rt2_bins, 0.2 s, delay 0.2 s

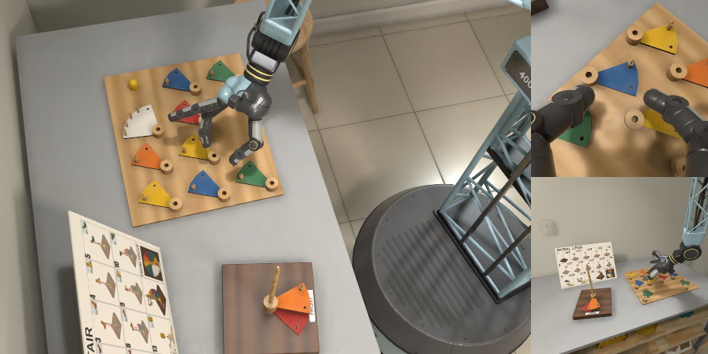R 638 -356 111, 60 30 -74, 48 -88 4, 52, tips 0 -39 176, 30 125 157, 0 36 178, -30 124 157. Camera 987 344 1433, -27 -39 -88, -88 47 6

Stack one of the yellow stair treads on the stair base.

0 128 126 117 127 128 130 168 128 128 128 128 128 128 128 128 128 128 128 128
